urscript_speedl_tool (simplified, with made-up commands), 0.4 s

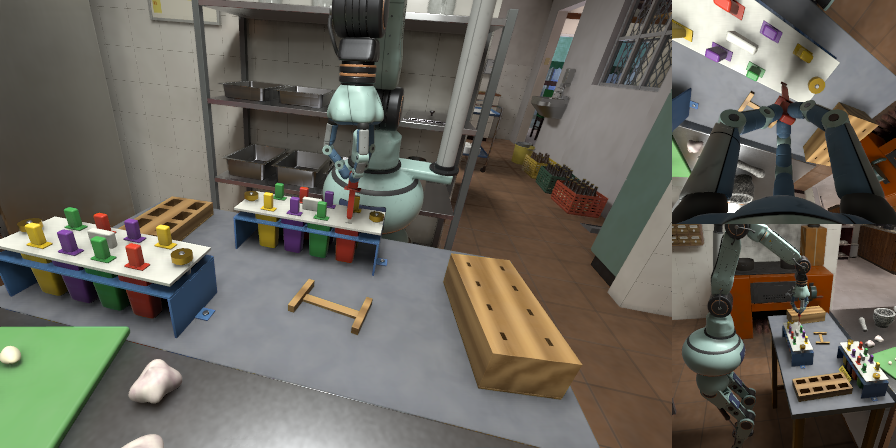R 44 185 575, 5 100 -2, 97 -5 -22, 8, tips 0 -10 145, 12 7 146, -10 6 146. Base. Camera 383, 4 45 89, 100 -8 0

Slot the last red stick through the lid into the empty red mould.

speedl(in_tool([-0.006, 0.001, 0.033, 0.00, 0.00, 0.00]), a=5)
rq_move(255)
set_thumb([0.000, -0.002, 0.002])
set_index([0.000, 0.000, 0.000])
set_middle([0.002, 0.004, 0.000])
set_base([0.000, 0.000, 0.000])
